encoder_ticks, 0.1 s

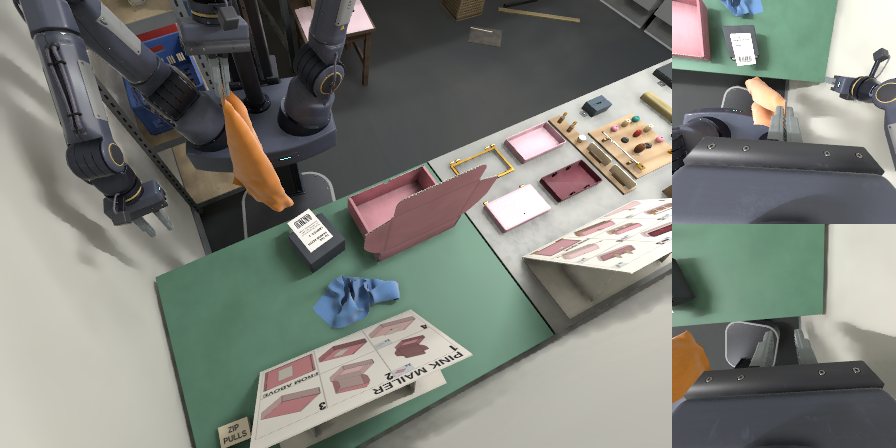R joints -33 14 -39 113 -11 46 -14, 423 -249 1039, 16 5 -99, 25 -97 0, 30. L joints -65 5 -4 92 -19 83 76, 289 -15 1285, 29 -18 -94, 24 -94 25, 2. Torso joints 562. Base. Camera 857 116 1754, -45 6 -89, 19 98 -3
1670,2209,1603,3329,1928,2569,1893,30,1307,2103,2000,3099,1829,2989,2917,2,562,0,0,2048

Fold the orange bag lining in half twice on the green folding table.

1670,2209,1603,3329,1928,2569,1893,30,1318,2075,1988,3096,1861,3029,3069,4,562,0,0,2048
